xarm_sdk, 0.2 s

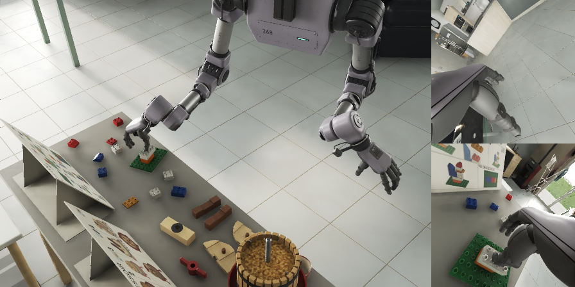R 371 -460 63, 2 -1 -100, 11 -99 1, 49, tips 15 15 124, 23 79 125, 5 79 125, -11 40 66, -27 37 59. L 204 378 110, -18 7 -98, -23 -97 -3, 96, tips 15 12 123, 26 -105 124, 5 -106 125, -16 -106 122, -40 -102 103. Base. Camera 1364 515 1212, -64 -41 -65, -50 87 -5
right.set_servo_cartesian([371.2, -459.8, 63.4, 179.3, -1.2, 6.4])
right.set_gripper_position(431)
right.move_thumb(14.6, 15.2, 124.1)
right.move_index(23.4, 78.7, 125.2)
right.move_middle(5.0, 79.1, 125.0)
right.move_ring(-11.3, 40.1, 65.6)
right.move_little(-27.0, 37.4, 59.5)
left.set_servo_cartesian([204.4, 377.5, 110.3, -178.4, 11.1, -13.3])
left.set_gripper_position(850)
left.move_thumb(15.0, 12.0, 123.1)
left.move_index(25.9, -105.4, 124.4)
left.move_middle(5.0, -106.2, 125.3)
left.move_ring(-16.1, -106.4, 121.7)
left.move_little(-39.7, -102.0, 103.2)
base.move(0.0, 0.0, 0.0)

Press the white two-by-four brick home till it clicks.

right.set_servo_cartesian([369.7, -459.2, 70.9, 177.8, -1.0, 6.2])
right.set_gripper_position(225)
right.move_thumb(16.3, 32.0, 122.1)
right.move_index(22.4, 70.0, 124.7)
right.move_middle(5.0, 70.8, 123.9)
right.move_ring(-11.3, 40.1, 62.6)
right.move_little(-27.0, 37.4, 56.5)
left.set_servo_cartesian([203.1, 379.0, 111.2, -178.3, 11.2, -13.3])
base.move(0.0, 0.1, 0.0)
